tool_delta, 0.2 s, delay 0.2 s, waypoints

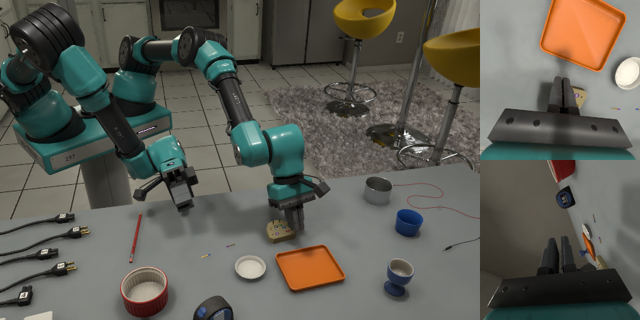R -123 558 710, 33 13 -94, 17 97 19, 8. L 135 605 694, 18 91 -36, -90 0 -44, 1. Camera 1451, 0 53 85, 100 -1 0

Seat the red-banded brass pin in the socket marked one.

R500500501500500500501 L496500509499500499499
